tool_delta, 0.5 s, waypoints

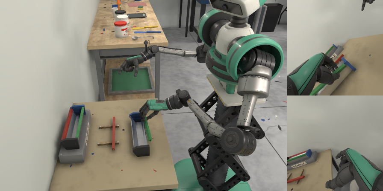R -104 672 1268, -27 56 -78, -94 1 34, 57, tips 14 -2 125, 15 95 126, 6 44 74, -10 40 66, -22 39 59. L -1 751 955, -49 87 -6, 86 48 -16, 6, tips 15 -37 124, 20 -60 125, 4 -57 125, -13 -54 122, -27 -56 109. Base. Camera 813, -1 55 84, 100 2 0

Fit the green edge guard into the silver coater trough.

R500500500t500500500i500500500m500500500r500500500l501500500 L499496507490502499494t499487495i500509497m500504498r501502499l500500500 B500500500
